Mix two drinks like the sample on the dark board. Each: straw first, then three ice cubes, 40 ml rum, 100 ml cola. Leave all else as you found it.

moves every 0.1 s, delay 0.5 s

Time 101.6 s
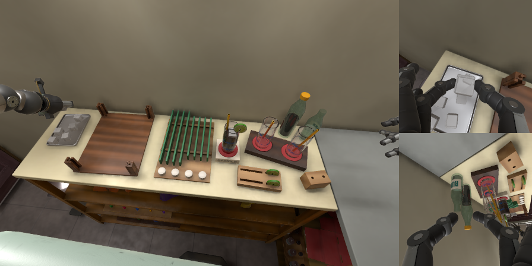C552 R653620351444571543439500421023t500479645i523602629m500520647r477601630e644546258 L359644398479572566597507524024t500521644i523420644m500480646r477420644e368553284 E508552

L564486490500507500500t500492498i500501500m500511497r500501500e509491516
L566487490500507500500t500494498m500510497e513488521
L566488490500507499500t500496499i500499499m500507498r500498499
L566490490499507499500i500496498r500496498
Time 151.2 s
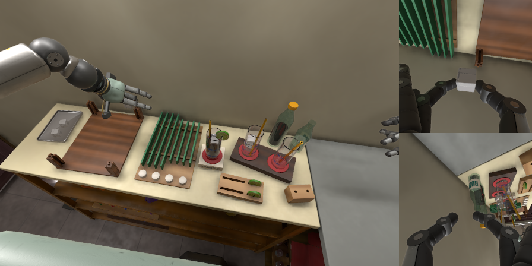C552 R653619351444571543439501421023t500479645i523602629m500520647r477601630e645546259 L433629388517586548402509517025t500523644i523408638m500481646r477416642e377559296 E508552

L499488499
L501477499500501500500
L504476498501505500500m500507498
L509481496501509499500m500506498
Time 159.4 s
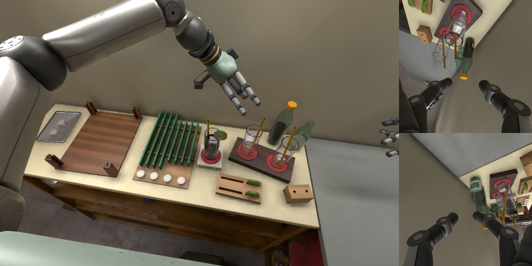C552 R653620351444571543439500421023t500479645i523602629m500520647r477601630e643545258 L527600374564576507479509597043t500531645i523397629m500470646r477398629e417552326 E508552

L431499514499489501500
L431499513499489501500
L433500511499489501500
L431501510499489501500
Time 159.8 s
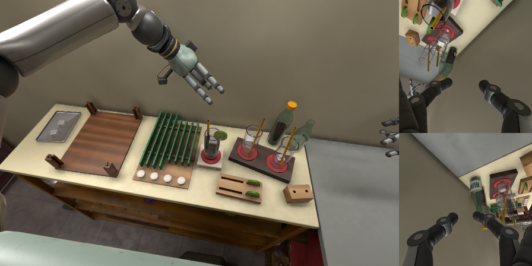C552 R653620351444571543439500421023t500479645i523602629m500520647r477601630e643545258 L495599383561577517460511591043t500531645i523397629m500470646r477398629e399551318 E508552

L431502509499489501500
L431502508499489501500
L431502507499489501500
L431503505499489501500
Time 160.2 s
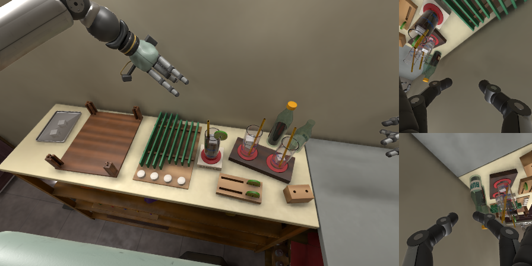C552 R653620351444571543439500421023t500479645i523602629m500520647r477601630e643545258 L469599389557578525447512584043t500531645i523397629m500470646r477398629e386551308 E508552

L432504504499489501500e488497486
L433505503499488501500e491496487
L432506502499488501500
L432508500498488502500
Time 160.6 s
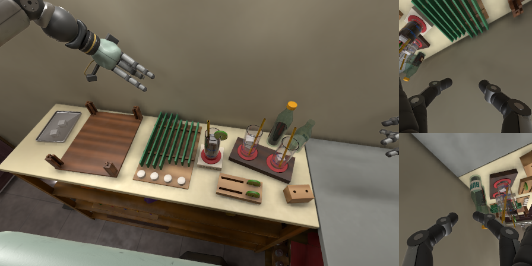C552 R653620351444571543439500421023t500479645i523602629m500520647r477601630e644545258 L439600393551579533434512574043t500531645i523397629m500470646r477398629e377551298 E508552

L432509499498488502500
L433510497499487501500
L433512496499487501500
L434515494499486501500
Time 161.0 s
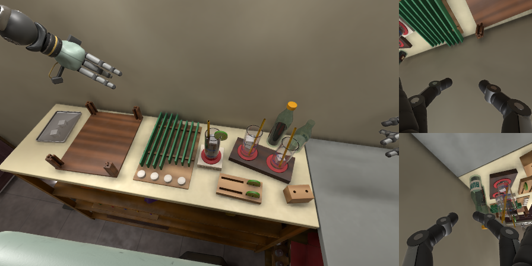C552 R653620351444571543439500421023t500479645i523602629m500520647r477601630e644546258 L410602395544580540422513562043t500531645i523397629m500470646r477398629e372551291 E508552

L436518493499485502500
L437524490498484502500
L442529489498484502500
L448539487499483502500
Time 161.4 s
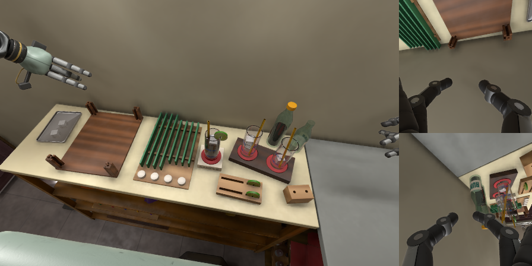C552 R653620351444571543439500421023t500479645i523602629m500520647r477601630e644546258 L380607394536582545412513546043t500531645i523397629m500470646r477398629e371551289 E508552

L456547486499483502500
L468555487499484501500
L479562489499485501500
L490563492499487501500e501525496
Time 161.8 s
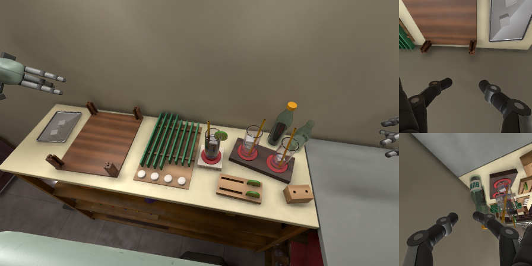C552 R653620351444571543439500421023t500479645i523602629m500520647r477601630e644546258 L352616391524584549404512525043t500531645i523397629m500470646r477398629e372553291 E508552

L497559495499490501500
L501548497500494501500
L502536498500496501500
L502519498
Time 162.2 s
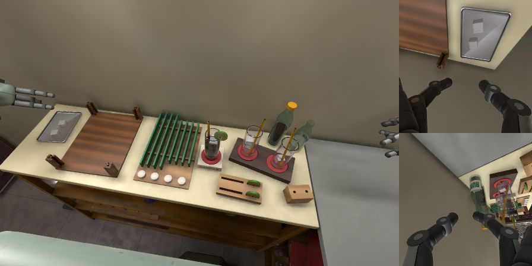C552 R653620351444571543439500421023t500479645i523602629m500520647r477601630e644546258 L335638385510585551401511501043t500531645i523398629m500470646r477398629e371563288 E508552

hold
hold
hold
L501499499
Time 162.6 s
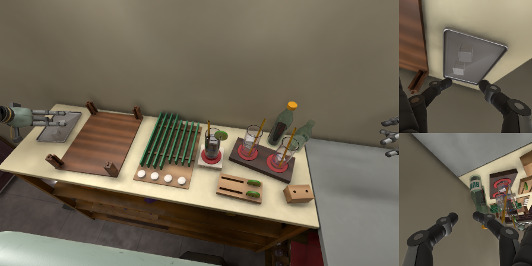C552 R653620351444571543439500421023t500479645i523602629m500520647r477601630e644546258 L332661383502586551401509488043t500531645i523398629m500470646r477398629e374572289 E508552

hold
L503505499
L506515499500499499500
L507521499
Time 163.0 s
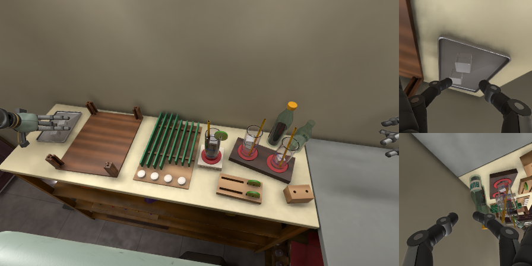C552 R653620351444571543439500421023t500479645i523602629m500520647r477601630e644546258 L332664383501586551401509487043t500531645i523398629m500470646r477398629e374573289 E508552

L504520499500499500500
L501514499
L500505499
hold
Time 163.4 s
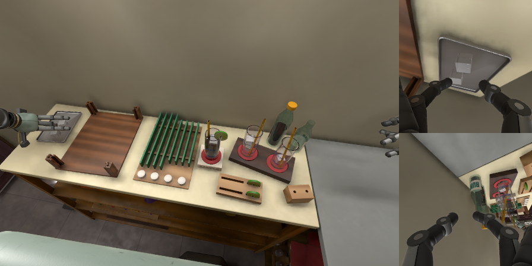C552 R653620351444571543439500421023t500479645i523602629m500520647r477601630e644546258 L333666384501586551401509487043t500531645i523398629m500470646r477398629e375575290 E508552

L501499498
hold
hold
hold
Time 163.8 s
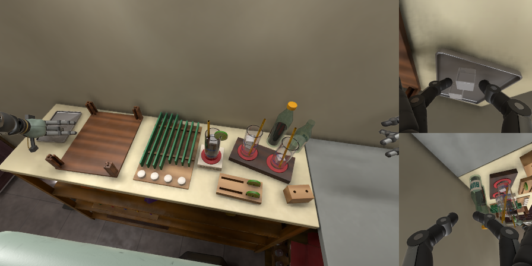C552 R653620351444571543439500421023t500479645i523602629m500520647r477601630e644546258 L334674384501586551401510486043t500531645i523398629m500470646r477398629e379579293 E508552

L503499499
hold
L502499498
hold
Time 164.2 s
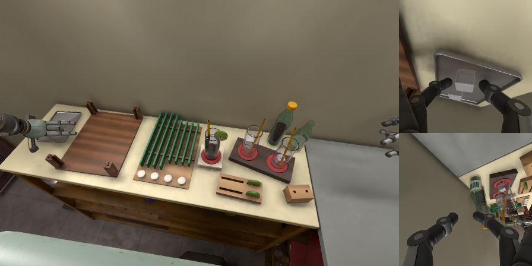C552 R653620351444571543439500421023t500479645i523602629m500520647r477601630e644546258 L334674384501586551401510486043t500531645i523398629m500470646r477398629e379579293 E508552

hold
hold
Lt500497500m500503500
Lt500493500m500507500
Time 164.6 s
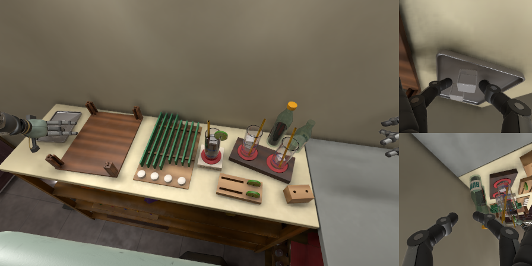C552 R653620351444571543439500421023t500479645i523602629m500520647r477601630e644546258 L335674384501586551401510486043t500531645i523398629m500470646r477398629e378579293 E508552

Lt500490500m500510500
Lt500488500m500512500
Lt500498499m500503499
Lt500495498i500502502m500508497r500501502
Lt500492497i500505504m500514495r500504503
Lt500490497i500506505m500516495r500506505
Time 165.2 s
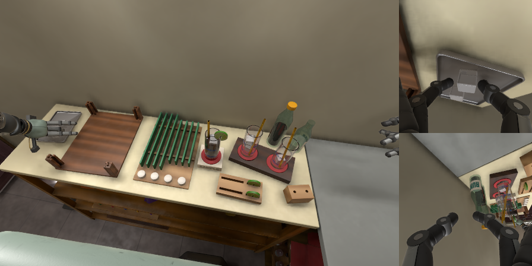C552 R653620351444571543439500421023t500479645i523602629m500520647r477601630e644546258 L335674384501586551401510486033t500527645i523398629m500476647r477398629e378579293 E508552

Lt500490497i500506505m500514495r500506505
Lt500489497i500506505m500514495r500506505
Li500506505r500506505
Li500507505r500507505
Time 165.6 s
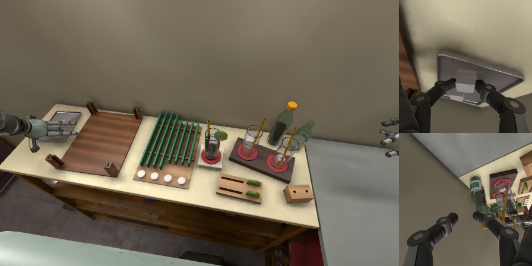C552 R653620351444571543439500421023t500479645i523602629m500520647r477601630e644546258 L335674384501586551401510486024t500523644i523399631m500480646r477398630e378579293 E508552

Lr500507504
L500492499r500507504
L500481499i500503502r500507504
L500466498500501500500i500503502r500507504
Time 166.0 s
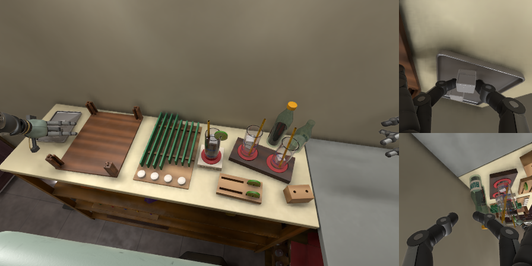C552 R653620351444571543439500421023t500479645i523602629m500520647r477601630e644546258 L335674384501586551401510486023t500522644i523406636m500481646r477406636e378579293 E508552

L501453499500502500500r500507504
L503443500500504500500r500506503
L506435503501506500500
L512433506501508500500
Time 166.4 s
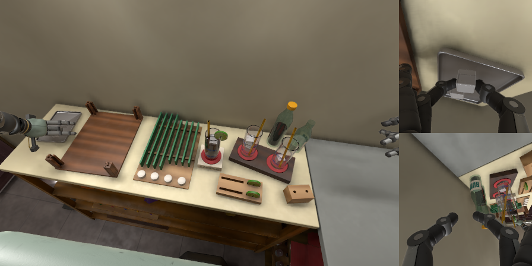C552 R653620351444571543439500421023t500479645i523602629m500520647r477601630e644546258 L335671384501586551401510486023t500522645i523411640m500481646r477414641e376576291 E508552

L520435509500509501500
L531440511500510501500
L542447511500510500500
L552457510500510500500
